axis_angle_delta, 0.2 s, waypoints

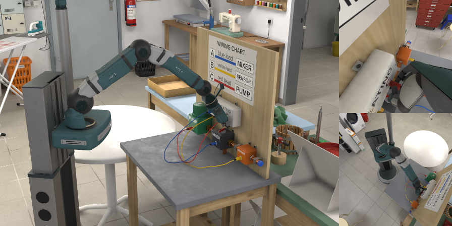R 669 335 1020, 13 73 -67, 52 -63 -58, 1, tips 18 36 105, 19 59 108, 6 45 62. Base. Camera 738 -1739 1857, -15 92 -36, 99 16 -1

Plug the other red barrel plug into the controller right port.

position: -0.1 -0.2 0.1; rotation: -0.09 -0.52 0.85 0.5; gripper: 0.0; thumb: 0.2 1.8 -1.1; index: 0.4 -2.0 -1.3; middle: 0.0 0.0 0.0
base: 0.0 0.0 0.0
